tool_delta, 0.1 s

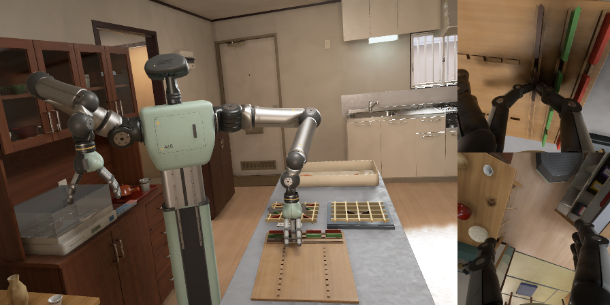R -473 331 1136, 0 100 0, 97 0 23, 126, tips 0 -75 145, 23 74 147, 0 74 147, -23 74 147. L 192 654 1364, -2 99 -11, 20 11 97, 1, tips 0 11 144, 23 -101 130, 0 -7 146, -23 -101 131. Base. Camera 687, -2 20 98, 99 11 0

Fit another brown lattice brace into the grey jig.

R500500500500500500500 L499500488500500500499t500481490i500506505m500528483r500506505 B500500500
